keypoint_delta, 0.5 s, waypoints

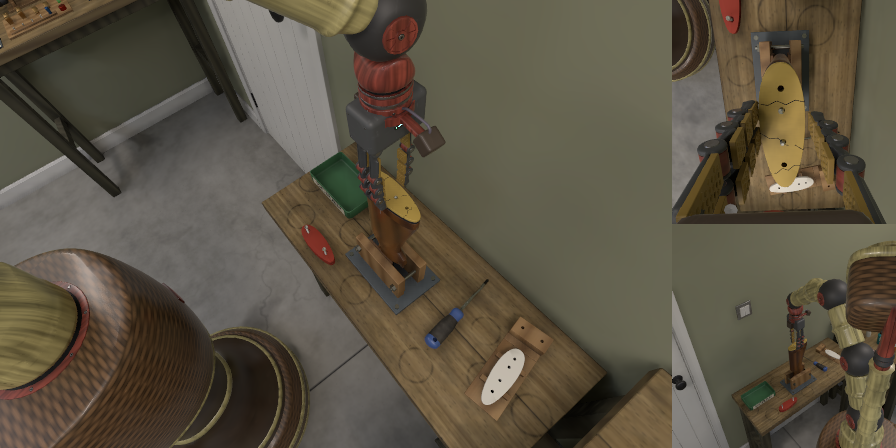R 20 486 355, 1 100 0, 81 -1 59, 45. Base. Camera 813, -12 86 51, 99 13 0

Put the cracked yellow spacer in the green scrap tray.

R501501500509499508489500493 B500500500
